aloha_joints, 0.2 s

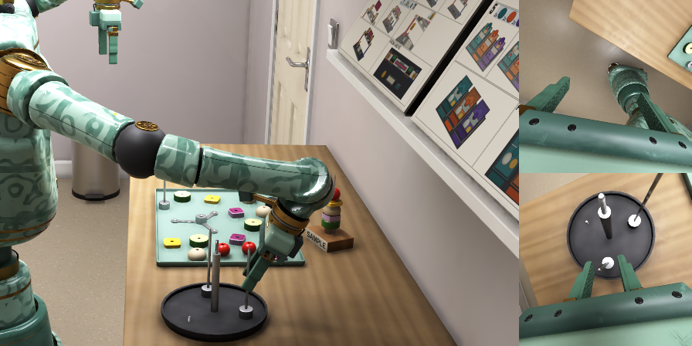R joints 77 62 -77 48 -140 136 137, 403 -567 90, -41 19 -89, 40 92 2, 38. L joints 109 75 -76 124 164 -142 108, 348 342 302, 0 0 -100, 0 -100 0, 110. Torso joints 354. Base. Camera -118 -1803 771, 37 87 -34, 93 -37 5
[1.902, 1.313, -1.323, 2.159, 2.859, -2.479, 1.879, 1.00, 1.343, 1.090, -1.351, 0.840, -2.444, 2.380, 2.394, 0.35, 0.354, 0.000, 0.000, 0.000]

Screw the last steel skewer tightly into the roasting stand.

[1.898, 1.314, -1.322, 2.160, 2.856, -2.477, 1.877, 1.00, 1.540, 1.129, -1.545, 0.891, -2.422, 2.476, 2.353, 0.35, 0.354, 0.000, 0.000, 0.000]
